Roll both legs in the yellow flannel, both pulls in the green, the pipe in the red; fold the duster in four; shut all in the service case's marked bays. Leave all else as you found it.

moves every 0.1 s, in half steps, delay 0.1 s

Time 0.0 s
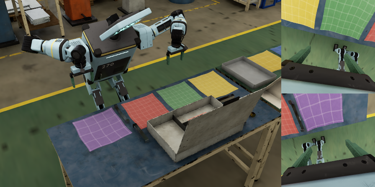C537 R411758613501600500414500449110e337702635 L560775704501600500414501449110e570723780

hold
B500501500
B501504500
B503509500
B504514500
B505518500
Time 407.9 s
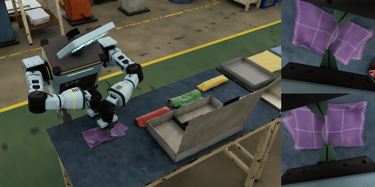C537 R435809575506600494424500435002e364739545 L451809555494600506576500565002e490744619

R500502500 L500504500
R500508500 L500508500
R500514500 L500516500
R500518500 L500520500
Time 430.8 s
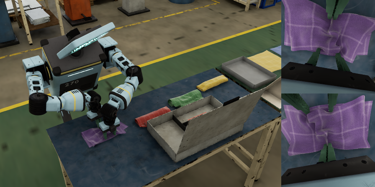C537 R435814575509599490424500435002e364742545 L453814555493599511583500556049e489748618

L499498502
hold
hold
hold
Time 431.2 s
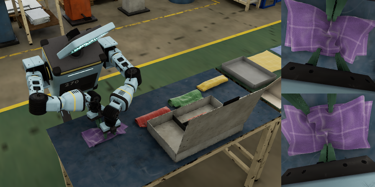C537 R435814575509599490424500435002e364742545 L453813556488598517583500556049e487749617

hold
L500502500502498501495
L499504502504498502490
L497504503502498501500
L497504503502498501503
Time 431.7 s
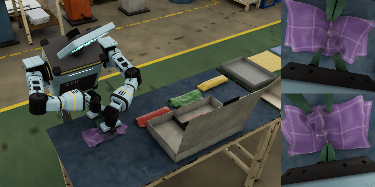C537 R435814575509599490424500435002e364742545 L453814556487598518582500557039e487750617

L497506501
L498508499
L500508500
L500506500
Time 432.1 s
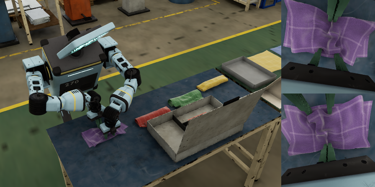C537 R435814575509599490424500435002e364742545 L453815556487597519582500558042e487750617

L500508500
L500508500500500500495
hold
hold
hold
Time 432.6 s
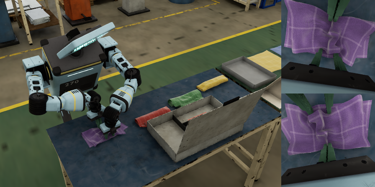C537 R435814575509599490424500435002e364742545 L453815556487597518582501558037e487751617

L501508503501500498496
hold
L502508501502500501497
Le498496499
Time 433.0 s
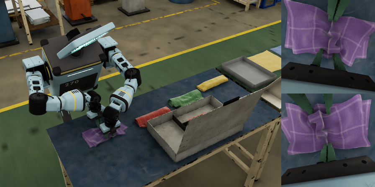C537 R435814575509599490424500435002e364742545 L452815556487598518582500558033e487750617

L501508503501500498495
L501508503501500498500
L502508501500500500497
hold
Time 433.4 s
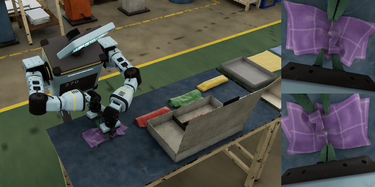C537 R435814575509599490424500435002e364742545 L453815556487597518582500558023e487749617

L502506501502500501496
R501502498
L500508500501500498500
hold
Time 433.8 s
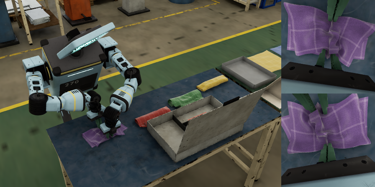C537 R435815575509599490424500435002e364742545 L453815556486597518582501558019e487749617

L499508502500500500496
hold
hold
hold
